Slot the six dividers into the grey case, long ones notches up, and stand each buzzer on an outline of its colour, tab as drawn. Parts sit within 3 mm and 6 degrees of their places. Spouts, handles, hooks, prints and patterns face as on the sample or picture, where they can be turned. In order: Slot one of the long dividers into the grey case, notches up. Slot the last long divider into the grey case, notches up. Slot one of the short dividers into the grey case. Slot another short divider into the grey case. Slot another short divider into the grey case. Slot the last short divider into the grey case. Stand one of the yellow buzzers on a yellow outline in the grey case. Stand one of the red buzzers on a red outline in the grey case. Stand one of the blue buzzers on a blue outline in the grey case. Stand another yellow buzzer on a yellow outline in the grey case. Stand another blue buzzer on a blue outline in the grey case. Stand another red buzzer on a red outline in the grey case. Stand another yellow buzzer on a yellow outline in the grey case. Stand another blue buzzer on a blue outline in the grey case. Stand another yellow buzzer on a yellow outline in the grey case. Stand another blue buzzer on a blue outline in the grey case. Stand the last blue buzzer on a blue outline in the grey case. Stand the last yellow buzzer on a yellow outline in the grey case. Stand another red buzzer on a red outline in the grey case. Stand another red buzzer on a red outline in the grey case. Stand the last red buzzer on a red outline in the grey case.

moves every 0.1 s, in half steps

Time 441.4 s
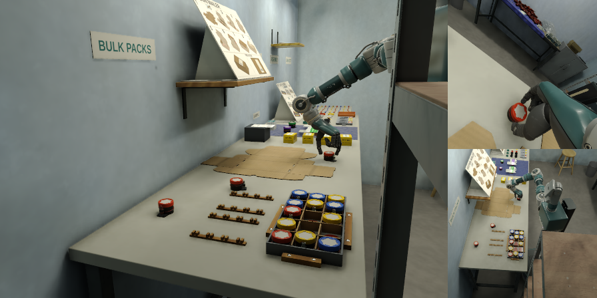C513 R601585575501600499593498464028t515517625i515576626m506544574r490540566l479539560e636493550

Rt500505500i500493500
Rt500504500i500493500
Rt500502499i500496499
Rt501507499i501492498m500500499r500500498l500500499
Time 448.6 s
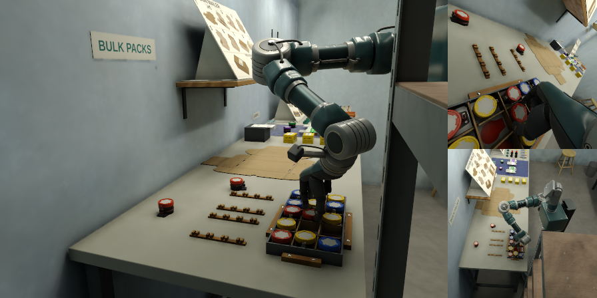C513 R548583432499600502479498598026t515518624i514573626m507545563r490543556l478542551e530497471

R502498499502498499500t500497500i500502500
R502490499500498500500t500495500i500505500m500499504r500498504l500499503
R500480500500502500500t500496500m500498507r500499503
R493462510500508500500t500499500m500498508r500498507l501498506
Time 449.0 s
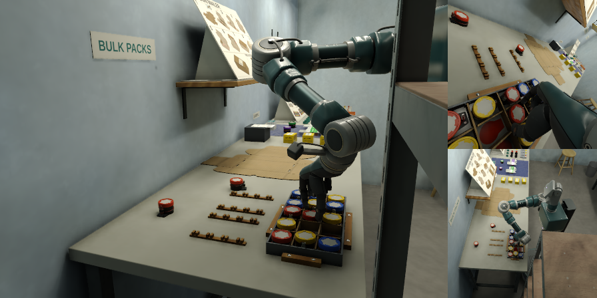C513 R548581432500600502479498598031t515514624i514577626m507544566r490542558l478541553e530496472

R486452526500514500500t500501500m500500506r500500504l500499504
R466460557500528500500m500501505r500500504l500500503
R448476585500542500500r500500502l500500502
R435490604500552500500r500500502
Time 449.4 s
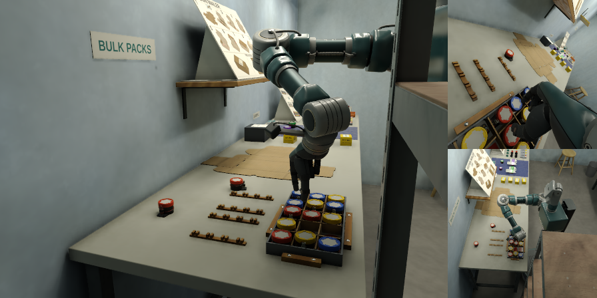C513 R541573443500600502498498600031t515515624i514578626m507544573r490541563l478540557e532489487

R432498612501556502500
R432500612501556502500r500500502l501500501
R432498612500556500500r500499501
R432498612502556499500r500499501
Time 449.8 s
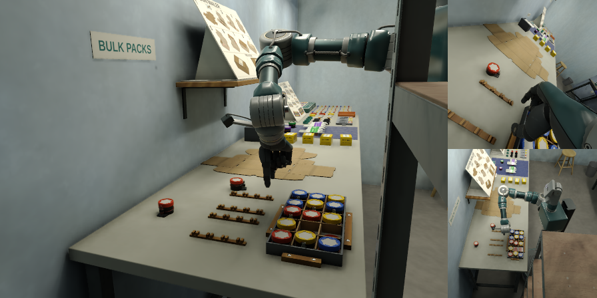C513 R526572467501600501538499593031t515515624i514578626m507544574r490541565l479540559e540488509

R432500612503556501500r500499501l500499501
R433500609501554502500
R438502605501552502500
R450510584501542502500
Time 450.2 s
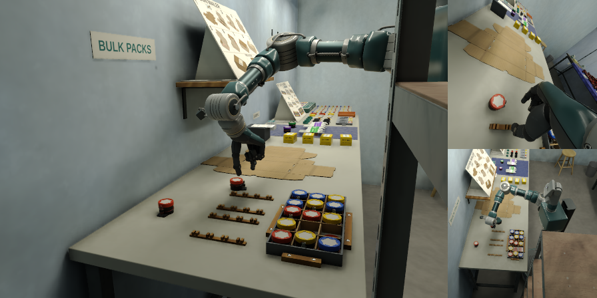C513 R512573490501600501571499570031t515515624i514578626m507544574r490540566l479539560e547489519

R465520560501530502500
R481520531503516501500
R493514510
R501508497
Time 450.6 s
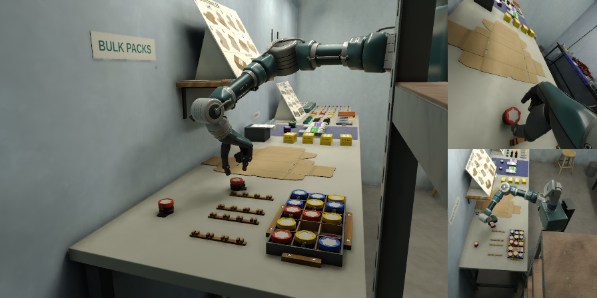C513 R507577499501600501581498559031t515515624i514578626m507544574r490540566l479539560e547493520

hold
hold
hold
R501506497
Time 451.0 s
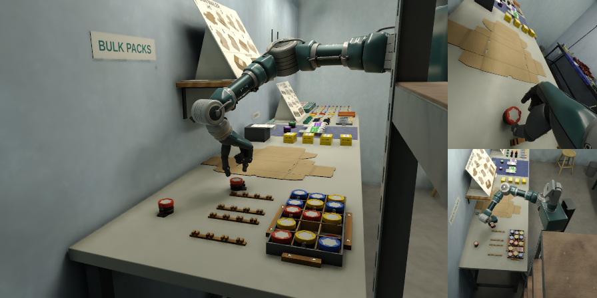C513 R507577499501600502580498560031t515515624i514578626m507544574r490540566l479539560e547493520

R501514497
R501520497
R502520499498498501500
R502518499
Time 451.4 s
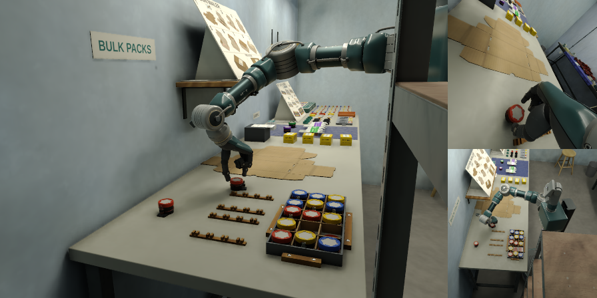C513 R506581498501600501580499560031t515515624i514578626m507544574r490540566l479539560e547495519

R502514499
R501510497
R503508497t500503500i500497500
R504504498500502500500t500505500i500494500
